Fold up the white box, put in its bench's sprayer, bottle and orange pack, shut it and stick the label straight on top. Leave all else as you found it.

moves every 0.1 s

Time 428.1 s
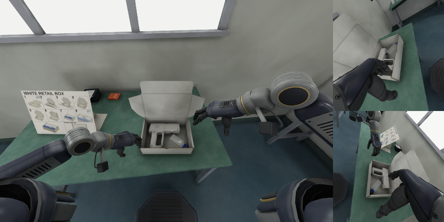C548 R544589311500600500411500547096t515488623i524606624m506606625r490540566l478539560e627565260 L459631306500600500418500442062t515492624i521415626m504415625r488415622l472413610e375575244 E500548

hold
R499499497
hold
Ri499500500r500499505l501500501
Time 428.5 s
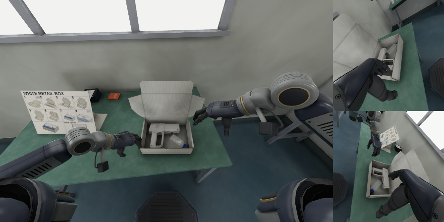C548 R543589311500600500411500546096t515488623i524606624m506606625r490540566l478539560e627565260 L459631306500600500418500442062t515492624i521415626m504415625r488415622l472413610e376575244 E500548

Ri498500500m499500500r499501524l501498514
Rm498500500r498526550l499510538
Ri498499500m498500500r497557549l493542546
Rr499558528l492562528
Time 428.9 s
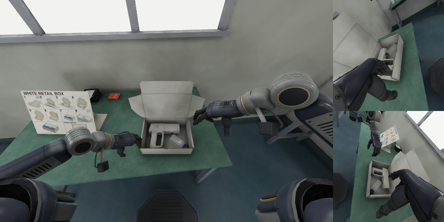C548 R543589311500600500411500546096t515488623i522606624m505606625r488564617l477550600e627565260 L459631306500600500418500442062t515492624i521415626m504415625r488415622l472413610e375575244 E500548

Rr499541505l495550505
Rr500519498l499525494
Rr500508498l500510495
B501502501
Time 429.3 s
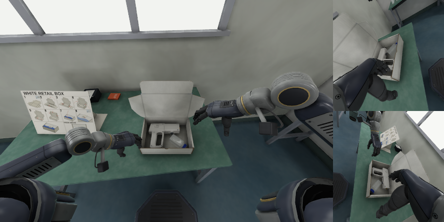C548 R543589311500600500411500546096t515488623i521605624m504606625r487606622l472601604e627565260 L459631306500600500418500442062t515492624i521415626m504415625r488415622l472413610e375575244 E500548

Rl500503498 B503506505
B507513510
B511521516
B515528521
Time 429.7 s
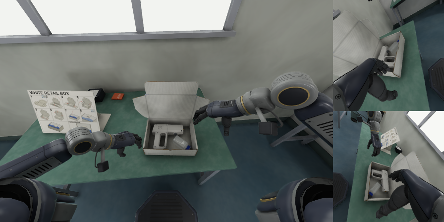C548 R543589311499600500411499546096t515488623i521605624m504606625r487607621l472604602e625565261 L458631306500600500418500442062t515492624i521415626m504415625r488415622l472413610e374575245 E500548

B519534525
B521539529
B523544534
B525549538
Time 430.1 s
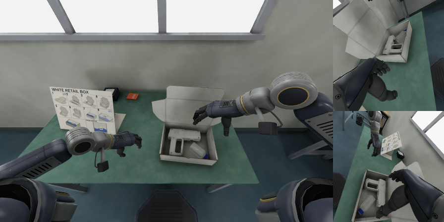C548 R543589311500600500411500546096t515488623i521605624m504606625r487607621l472604602e626565260 L458631306500600500419500442062t515492624i521415626m504415625r488415622l472413610e375575244 E500548

B528553540
B529557542
B530559545
B531561546
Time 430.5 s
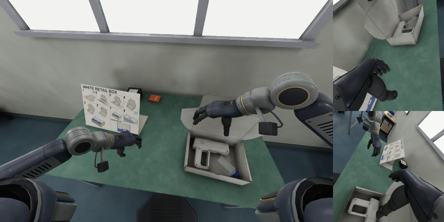C548 R543589311500600500411500546096t515488623i521605624m504606625r487607621l472604602e626565260 L458631305500600500418500442062t515492624i521415626m504415625r488415622l472413610e375575243 E500548

B531562546
R500499498 B531562546
B531560546
B530559545
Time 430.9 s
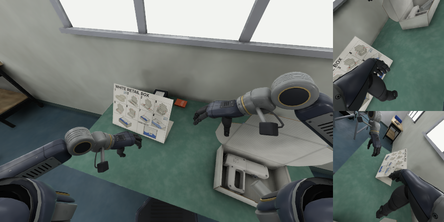C548 R543589311500600500411500546096t515488623i521605624m504606625r487607621l472604602e627565260 L459631305500600500418500442062t515492624i521415626m504415625r488415622l472413610e376575243 E500548

B529557543
B527553540
B526549537
B523545534
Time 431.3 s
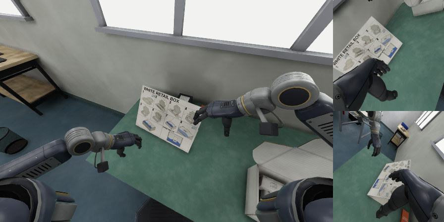C548 R544589311500600500411500546096t515488623i521605624m504606625r487607621l472604602e628565259 L459631305500600500418500442062t515492624i521415626m504415625r488415622l472413610e376575243 E500548

B521539530
B518533525
B515527521
B511521516
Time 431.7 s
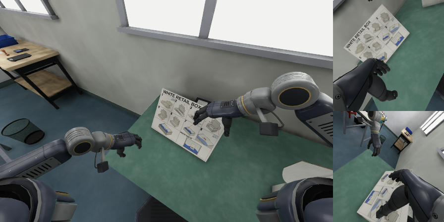C548 R544589310500600500411500546096t515488623i521605624m504606625r487607621l472604602e628565259 L459631305500600500418500442062t515492624i521415626m504415625r488415622l472413610e376575243 E500548

B507514511
B504507505
hold
hold
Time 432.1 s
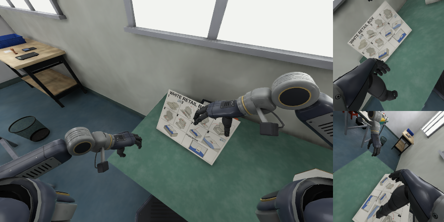C548 R544589311500600500411500546096t515488623i521605624m504606625r487607621l472604602e628565259 L459631305500600500418500442062t515492624i521415626m504415625r488415622l472413610e376575243 E500548

hold
hold
hold
hold
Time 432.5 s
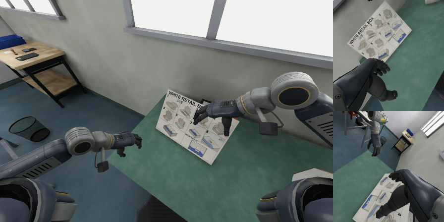C548 R543589311500600500411500546096t515488623i521605624m504606625r487607621l472604602e627565260 L459631306500600500418500442062t515492624i521415626m504415625r488415622l472413610e375575244 E500548

hold
hold
R514500507500508500500
R527501515500516500500
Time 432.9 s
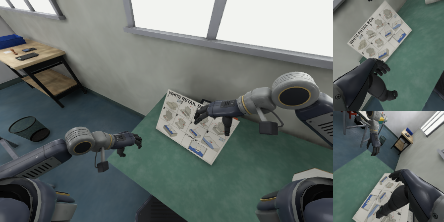C548 R546589312500600500414500551096t515488623i521605624m504606625r488607621l472604602e627565258 L459631306500600500418500442062t515492624i521415626m504415625r488415622l472413610e376575244 E500548

R532501518500518500500
R532500518500518500500e504497480
R532500518500518500500
R531500518500518500500
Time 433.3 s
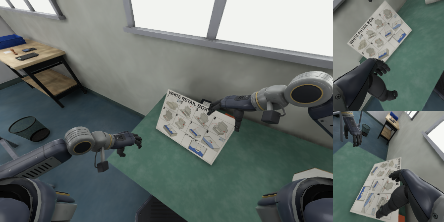C548 R560589321499600499431500573096t515488623i521605624m504606625r488607621l472604602e628565250 L459631306500600500418500442062t515492624i521415626m504415625r488415622l472413610e375575244 E500548

R531501518501518499500
R531501518501518499500
R531500517500518500500e501492492
R531500517500518500500
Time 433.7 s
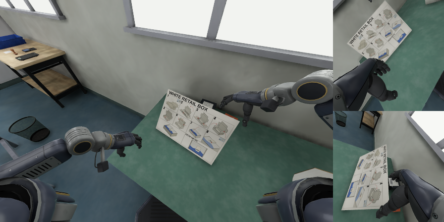C548 R574590329499600500454500589096t515488623i521605624m504606625r488607621l472604602e629563246 L459631306500600500418500442062t515492624i521415626m504415625r488415622l472413610e375575244 E500548

R531501518500518499500
R531501518501518499500
R531500518501518500500
R531500518500518500500e500490504
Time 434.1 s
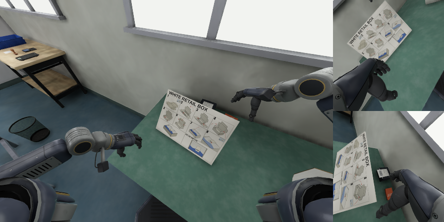C548 R588590338499600500481500598096t515488623i521605624m504606625r488607621l472604602e629562246 L459631306500600500418500442062t515492624i521415626m504415625r488415622l472413610e375575244 E500548

R530501518500518499500
R530502518500518499500
R530504519500518500500
R530509520500518500500
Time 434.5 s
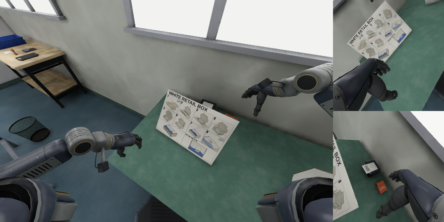C548 R602592347499600499509501600096t515488623i521605624m504606625r488607621l472604602e629559250 L459631306500600500418500442062t515492624i521415626m504415625r488415622l472413610e375576244 E500548

R529516523501518499500e498498517
R527522526501517499500t500504501i500497501m500496500r500496500l500498502
R523529527500515500500t500506502i500494502m500498500
R518537526500513500500t500502501i500497501m500497500
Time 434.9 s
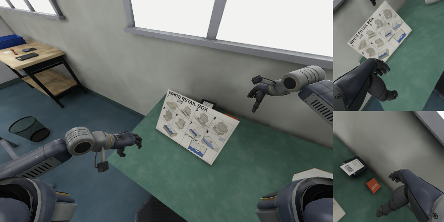C548 R614601358499600499534501594096t516491624i521603625m504604625r488603621l472602603e627560258 L459631306500600500418500442062t515492624i521415626m504415625r488415622l472413610e375575244 E500548

R513542525500511500500t500501500e493516526
R510544524500509499500e492516524
R508544524500508499500e490519524
R507544524500508500500e487521527
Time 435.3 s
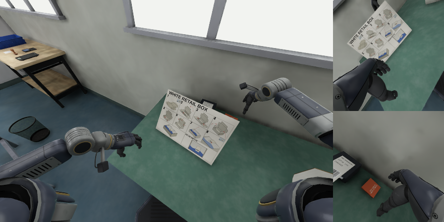C548 R620620370499600499548501588096t516492624i521602625m504603625r488603621l472600604e624568269 L459631305500600500418500442062t515492624i521415626m504415625r488415622l472413610e375575243 E500548

R508544524500508500500e485521526
R508543523500507500500e483520527
R506537519500506500500e483517524
R505529515501505499500e485512520
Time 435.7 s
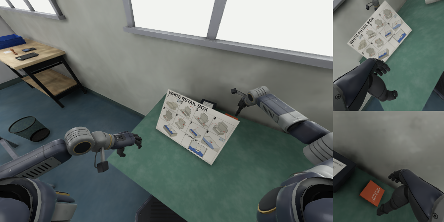C548 R623639380498600498558503582095t516493624i521602625m504603625r488603621l472600604e617576280 L459631305500600500418500442062t515492624i521415626m504415625r488415622l472413610e375575243 E500548

R503519510501503499500e488510515
R501510505500502500500e492506509
R500504501
hold
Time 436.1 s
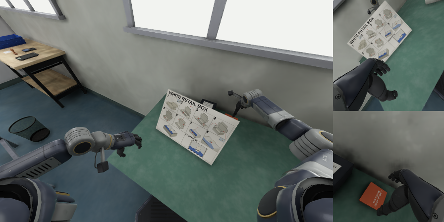C548 R624645383499600498560502580095t515492624i521602625m504603625r488603621l472601604e613579285 L459631305500600500418500442062t515492624i521415626m504415625r488415622l472413610e375575243 E500548

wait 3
R500498499
hold
hold
R500499499
hold
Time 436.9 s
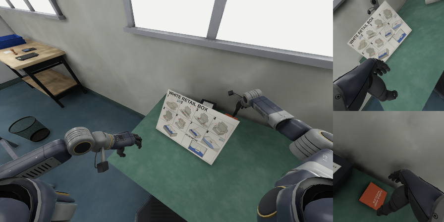C548 R625645383499600498560502580095t515492624i521602625m504603625r488603621l472601604e613578285 L459631305500600500418500442062t515492624i521415626m504415625r488415622l472413610e375575243 E500548

hold
R499519498501501500500t500498500i500501500m500501500r500501500l500502499
R498539496500502500500
R498544496i500501500r500501500
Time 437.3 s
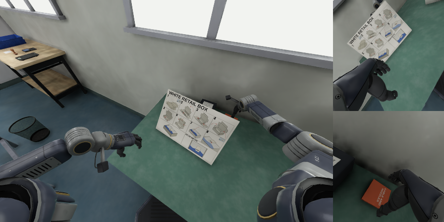C548 R624656382499600498562502579096t515490624i521603625m504603625r488603621l472602604e611583285 L459631305500600500418500442062t515492624i521415626m504415625r488415622l472413610e375575243 E500548

R499537498e488515507
R499528499
R499519499
R500509499
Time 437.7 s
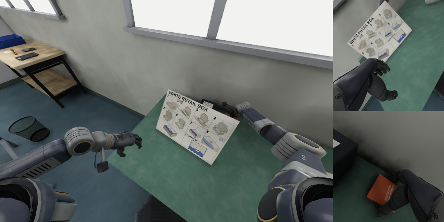C548 R624667382499600498562502579096t515490624i521603625m504603625r488604621l472602603e607589287 L459631305500600500418500442062t515492624i521415626m504415625r488415622l472413610e375575243 E500548

R500502499
hold
Rt500506500i500497500m500496500r500495500l500497502
Rt500507500i500496500m500495500
Rt500506500i500495500m500495500r500495500l500497502
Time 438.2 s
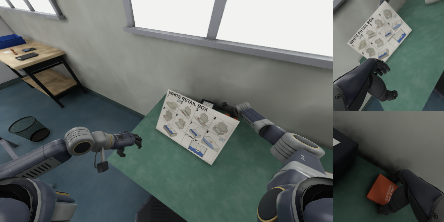C548 R624667382499600498562502579089t516496624i521599625m504600625r488599621l472600605e606589288 L459631305500600500418500442062t515492624i521415626m504415625r488415622l472413610e375575243 E500548

Rt500506500i500495500m500495500r500495500l500498501
Rt499507500i500494500m500495500r500495500l500497502
Rt499507500i500495500m500495500r500495500l500495502
Rt500506500i500495500m500495500r500495500
Rt500501500i501500500m500495500r500499500l500499501
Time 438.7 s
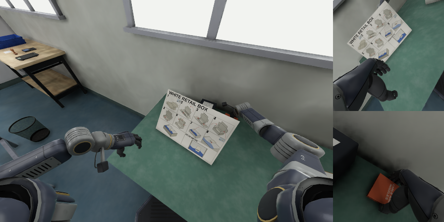C548 R624667382499600498562502579077t515502624i521593625m504594625r488593621l472594607e606589288 L459631305500600500418500442062t515492624i521415626m504415625r488415622l472413610e375575243 E500548

Rt500503500i500499500m499500500r500499500l500496502
Rt500509501i500497501m500500501
Rt500514501i500494501m500499500r500498500
Rt500515501i500493501m500497500
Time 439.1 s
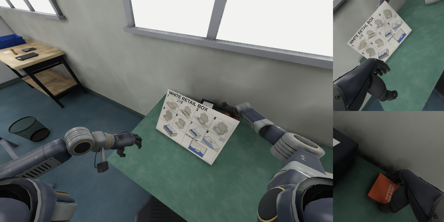C548 R624667382499600498562502579076t515503624i521593626m504594625r488593621l472590609e607589288 L459631305500600500418500442062t515492624i521415626m504415625r488415622l472413610e375575243 E500548

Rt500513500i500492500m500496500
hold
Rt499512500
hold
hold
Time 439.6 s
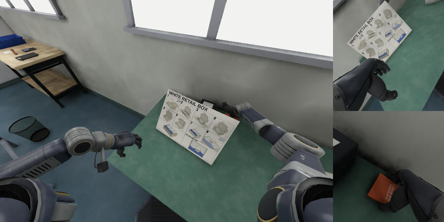C548 R624667382499600498562502579075t515504624i521593625m504593625r488593621l472590609e606589288 L459631305500600500418500442062t515492624i521415626m504415625r488415622l472413610e375575243 E500548

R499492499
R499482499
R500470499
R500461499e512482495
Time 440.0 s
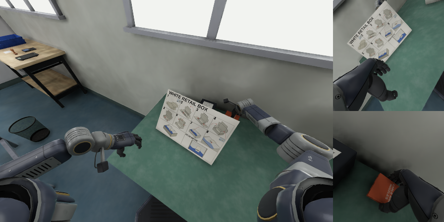C548 R624658382499600498562502579074t515504624i521593625m504593625r488593621l472590609e609586286 L459631305500600500418500442062t515492624i521415626m504415625r488415622l472413610e375575243 E500548

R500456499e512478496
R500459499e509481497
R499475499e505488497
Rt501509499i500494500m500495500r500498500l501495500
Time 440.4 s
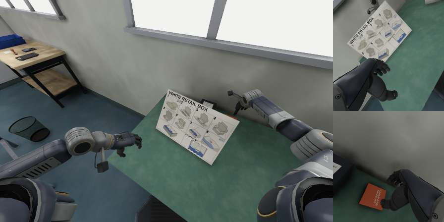C548 R624644382499600498562502579058t515515625i521586626m504590625r488591621l472590609e614578284 L459631305500600500418500442062t515492624i521415626m504415625r488415622l472413610e375575243 E500548

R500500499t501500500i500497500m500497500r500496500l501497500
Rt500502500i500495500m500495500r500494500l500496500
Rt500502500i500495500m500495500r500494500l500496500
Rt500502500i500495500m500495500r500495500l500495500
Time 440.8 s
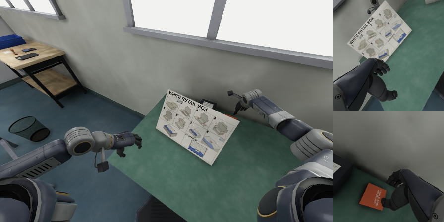C548 R624645382499600498562502579048t515519624i521579626m504584626r488585621l473583609e614578284 L459631305500600500418500442062t515492624i521415626m504415625r488415622l472413610e375575243 E500548

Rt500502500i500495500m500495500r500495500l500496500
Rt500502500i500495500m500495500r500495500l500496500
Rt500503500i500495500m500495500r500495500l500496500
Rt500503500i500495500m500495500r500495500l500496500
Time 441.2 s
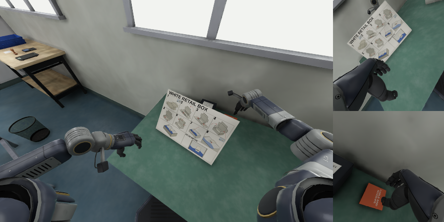C548 R624645382499600498562502579039t515521624i521573626m504578626r488578621l473577609e614578284 L459631305500600500418500442062t515492624i521415626m504415625r488415622l472413610e375575243 E500548

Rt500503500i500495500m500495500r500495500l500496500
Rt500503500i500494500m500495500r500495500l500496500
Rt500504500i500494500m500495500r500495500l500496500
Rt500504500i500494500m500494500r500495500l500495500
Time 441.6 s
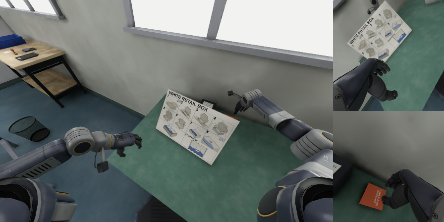C548 R624645382499600498562502579029t515525624i521566626m504571626r488572621l473572609e614578284 L459631305500600500418500442062t515492624i521415626m504415625r488415622l472413610e375575243 E500548

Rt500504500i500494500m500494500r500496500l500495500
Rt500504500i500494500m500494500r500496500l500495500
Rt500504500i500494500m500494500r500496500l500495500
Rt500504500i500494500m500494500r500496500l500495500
